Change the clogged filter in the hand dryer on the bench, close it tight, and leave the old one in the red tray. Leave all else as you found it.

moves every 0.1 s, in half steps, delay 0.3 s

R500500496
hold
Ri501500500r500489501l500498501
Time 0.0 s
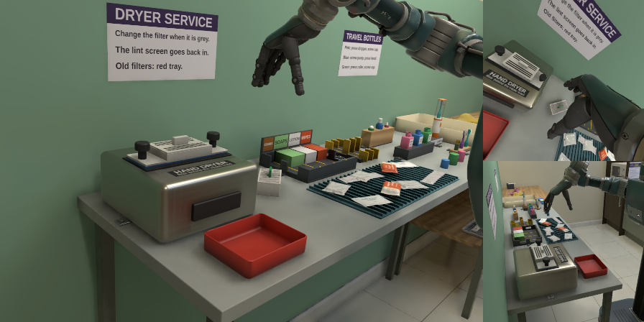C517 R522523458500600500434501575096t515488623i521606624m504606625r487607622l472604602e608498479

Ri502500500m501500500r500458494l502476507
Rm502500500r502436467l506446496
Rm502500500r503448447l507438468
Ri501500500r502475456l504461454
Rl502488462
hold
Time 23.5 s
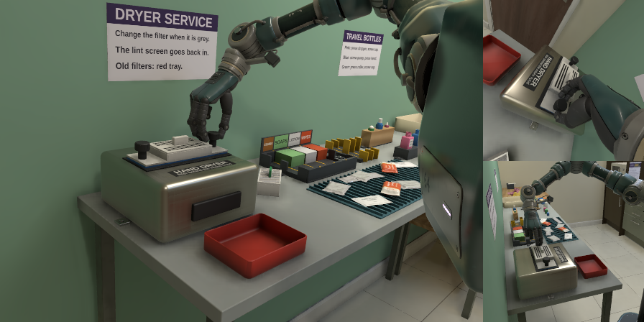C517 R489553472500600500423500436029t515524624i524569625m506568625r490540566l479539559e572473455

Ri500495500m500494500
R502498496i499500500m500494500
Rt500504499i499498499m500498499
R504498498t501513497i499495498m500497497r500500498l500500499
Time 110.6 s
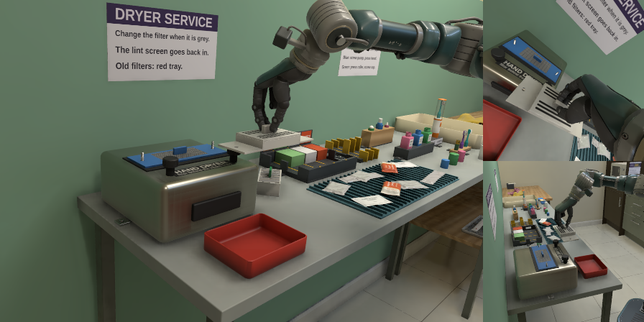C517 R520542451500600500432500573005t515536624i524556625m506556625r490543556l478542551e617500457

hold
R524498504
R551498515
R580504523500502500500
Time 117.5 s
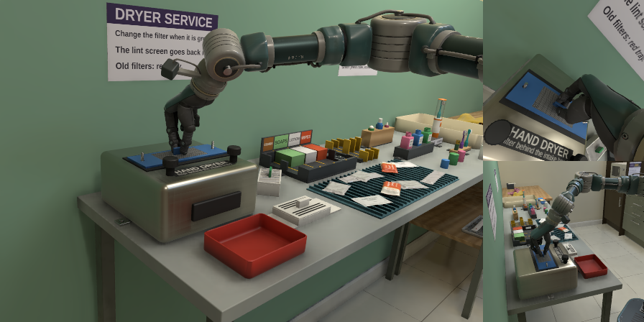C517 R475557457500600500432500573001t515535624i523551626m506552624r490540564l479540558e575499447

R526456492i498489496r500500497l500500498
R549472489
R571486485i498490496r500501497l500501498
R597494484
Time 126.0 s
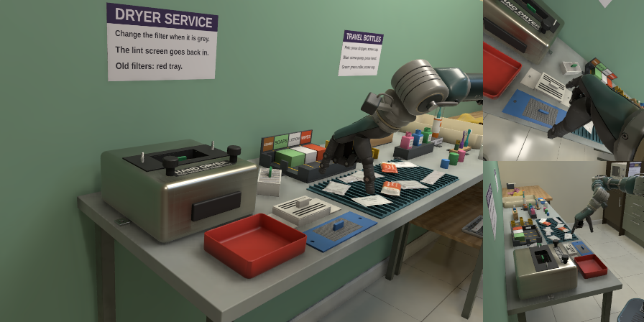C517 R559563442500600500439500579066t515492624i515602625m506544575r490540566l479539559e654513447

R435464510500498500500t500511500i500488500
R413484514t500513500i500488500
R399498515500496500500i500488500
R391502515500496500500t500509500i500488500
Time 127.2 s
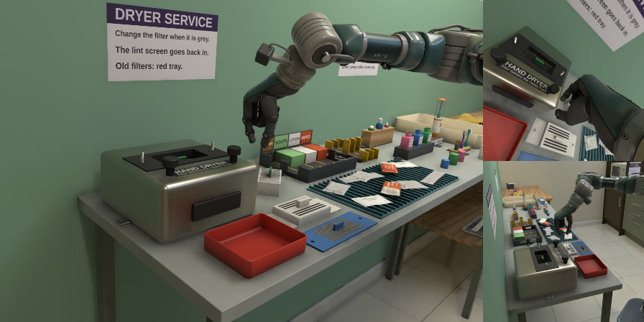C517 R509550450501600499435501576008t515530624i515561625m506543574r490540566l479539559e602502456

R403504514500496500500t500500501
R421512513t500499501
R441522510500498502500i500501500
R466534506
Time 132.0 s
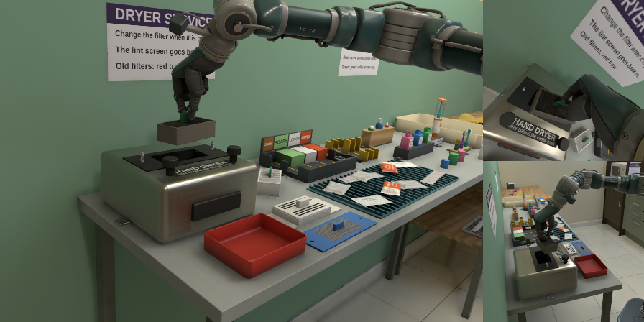C517 R481540450500600500434500575000t513540624i516554625m506545563r490542556l478541551e580496449

R582504412500508500500
R583504414500508498500
R579504417500508498500
R573510423500508498500e510494503
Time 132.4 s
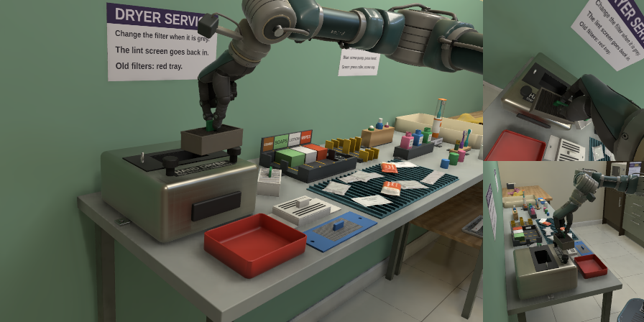C517 R498541432499600500438499579000t514540624i516554625m506545563r490543556l478541551e587496452

R564520432498506500500
R549538447
R532560466498502498500t507527488
R517576481
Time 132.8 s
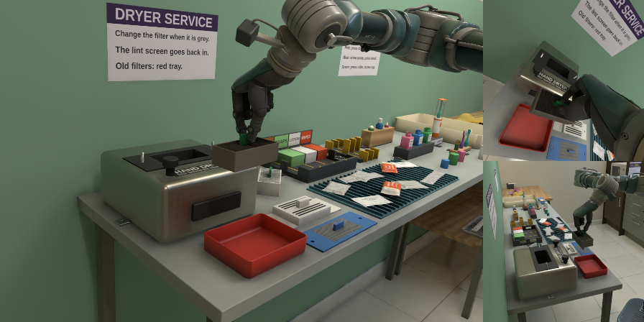C517 R512544418499600500442499582000t514540624i516554625m506545563r490543556l478541551e589496452

R507586489
R504580494
R504566496
R502542498
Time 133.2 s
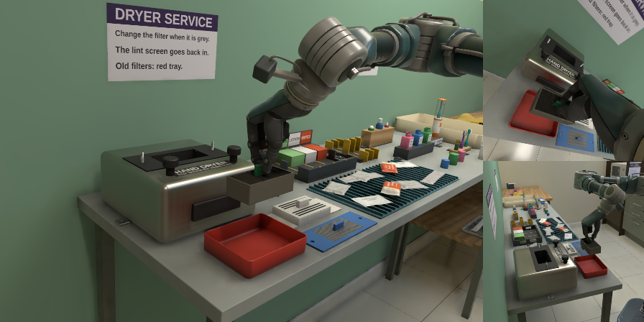C517 R515559415500600500443500582000t514540624i516554625m506545563r490543556l478541551e588501452

R502520498
hold
hold
R502516496
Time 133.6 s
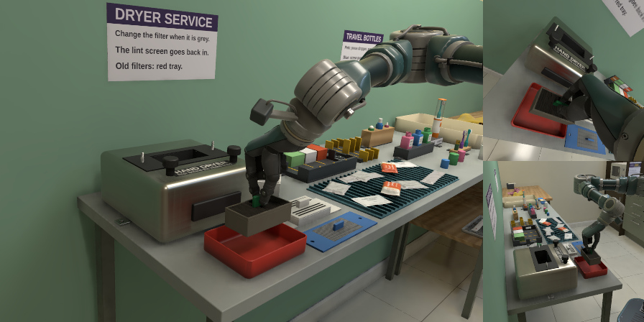C517 R515567415500600500443500582000t514540624i516554625m506545563r490543556l478541551e587504452

R502536496
R502550498
R502548498e494512498
R502540498
R502530496
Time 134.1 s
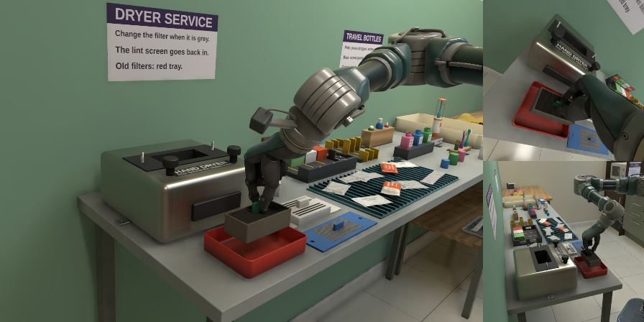C517 R515572415500600500443500582000t514540624i516554625m506545563r490543556l478541551e586507452

R502516496
R502504498t508527487
hold
hold
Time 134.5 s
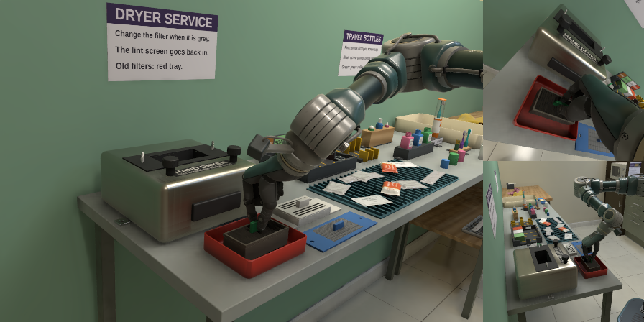C517 R515580415500600500443500582000t514540624i516554625m506545563r490543556l478541551e584508451

hold
Rt504514495i503487495
Rt500499500i500499500
Ri500501500
Rt500499500i499502500
Rt500499500i499502500
Rt500498500i499503500
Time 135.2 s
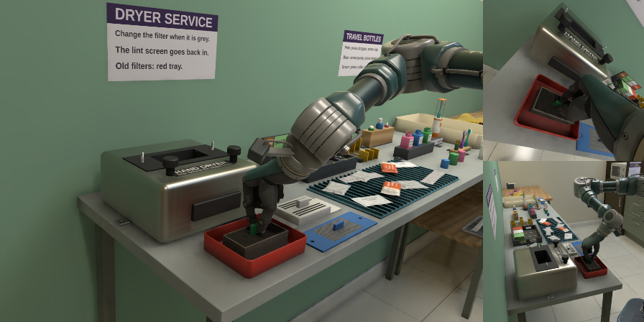C517 R515580415500600500443500582000t515538624i517555625m506545563r490543556l478541551e585508452

Rt500491500i498510500m500498503r500498504l500500502
Rt501483499i499516499m500498504r500499503l500499503
Rt501482499i499513500m500499507r500498507l501498506
Rt501487499m500500506r500500504
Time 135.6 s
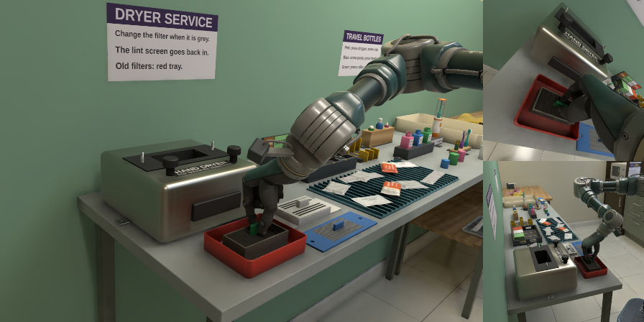C517 R515580415500600500443500582005t514533624i515561625m506544565r490542558l478541552e585508451

Rt500498500m500501506r500500504l500500503
Rt500503501r500500502l500500502
R500492498m500500502r500500502l500500502
R500478498m500500502
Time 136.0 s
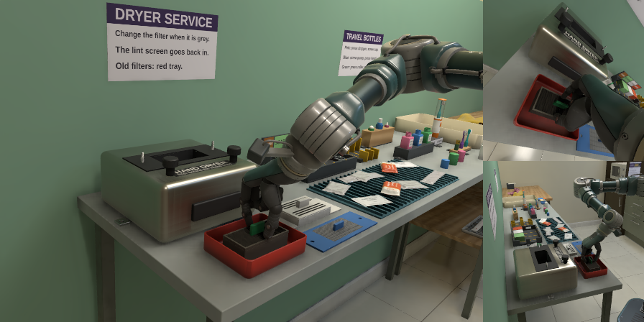C517 R515580415500600500443500582024t515518623i515572625m507543571r490541563l479540557e585508452

R502462498r500499502
R502450498
R502450498l501500501
R500458498
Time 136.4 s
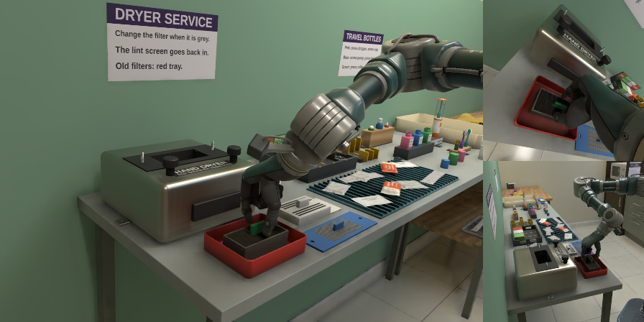C517 R515575415500600500443500582021t515522624i515572625m507543574r490541565l478540559e585507452

R502472498
R502486498
hold
hold
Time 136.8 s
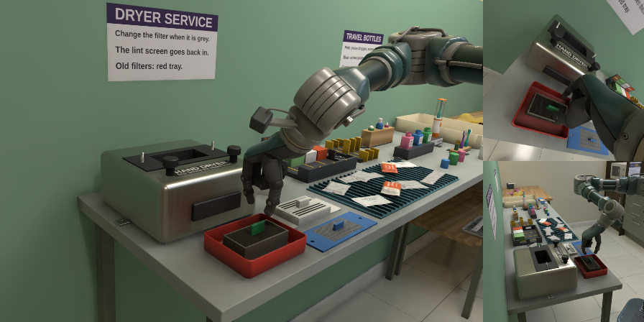C517 R515568415500600500443500582021t515522625i515572625m507543574r490540566l479539560e587505452

hold
Rt500499500i500501501
Rt499492501i501510502m499501511
Rt499480501i502521501m498512532
Rt500471499i505526499m497541547
Rt501474498i504522498m500560539
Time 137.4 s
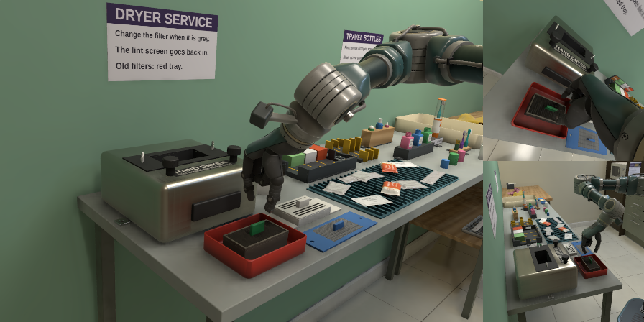C517 R515568415500600500443500582028t515518625i515578627m506543580r490540566l479539560e587504452

Ri507514497m502547518
Rt500493498m502528502
Rm501510499
hold
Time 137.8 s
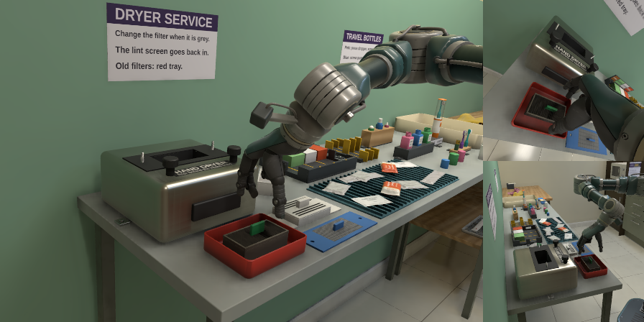C517 R515568415500600500443500582096t515489623i522604625m506599626r490540566l479539560e587504452

hold
hold
hold
hold
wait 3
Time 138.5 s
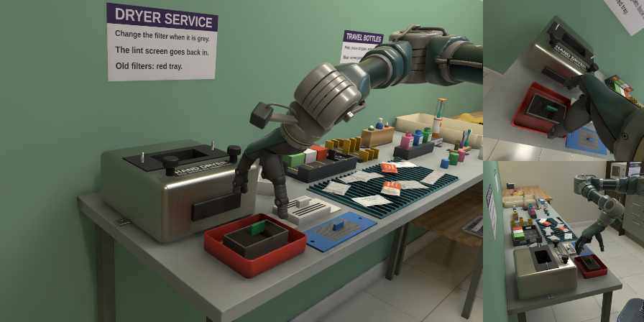C517 R515568415500600500443500582096t515488623i524605624m506606625r490540566l479539560e587504452

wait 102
R502476498t500511501i500489501m500494500
R502450498t500517501i500484501m500488500
R502426498500502500500t500517501i500484501m500487500
R502420500500506500500t500514500i500487500m500488500
R505426508500518500500t500514500i500486500m500488500e502470498
R511442517502536500500t500513500i500487500m500488500
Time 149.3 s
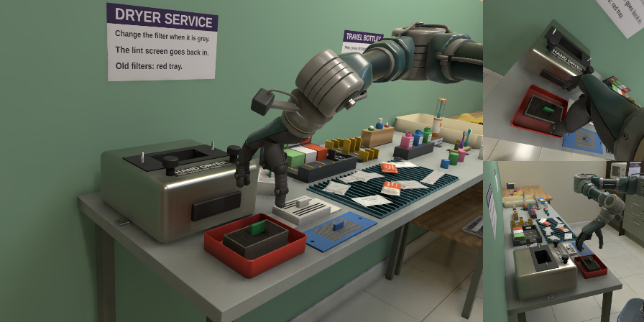C517 R515557415500600500444500583072t515504624i524589625m506594625r490540566l479539560e588502453

R518464527502556500500t500511500i500488500m500488500
R524482534500574500500t500510500i500488500m500488500e481484491
R531490544500592500500t500509500i500490500m500488500e483458487
R536488554502608500500t500508500i500496500m500488500e485432481
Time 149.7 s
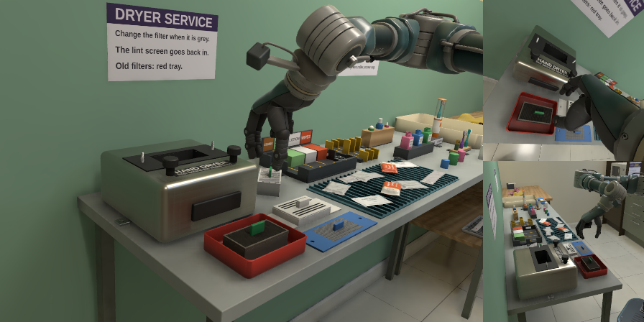C517 R517547418500600500463500593045t515518624i524575625m506581625r490540566l479539560e586497452

R540486558502618500500t501500500i500499500m500499500e490418477
R540486560502622500500t501509498i499494499m500496499r500500498l500500498e495438480
R542486561502624500500t500502500i500499500m500497500r499500500l500499500e501466490
R542488561502624498500t500507499i499497500m500494499r500500499l500500499e508480495
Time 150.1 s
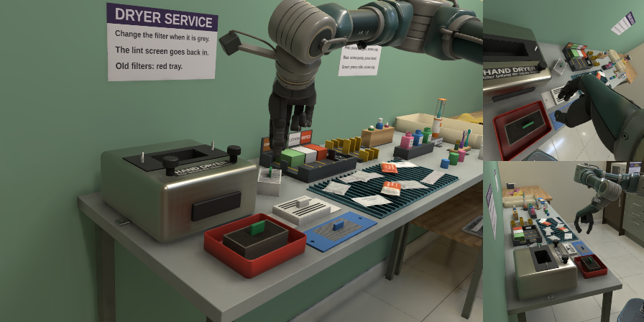C517 R524545429500600500533501594026t515527624i524567625m506568625r490540566l479539560e583486448

R542488561502622498500t499497501i500502500m500500501r500500501l500500501e514482499
R540486560502622500500t500503500i500498500m500498500e520486503
R542486557502622500500t500497501i501502501m500500501e531498510
R540486558502622500500i500501501e537512518
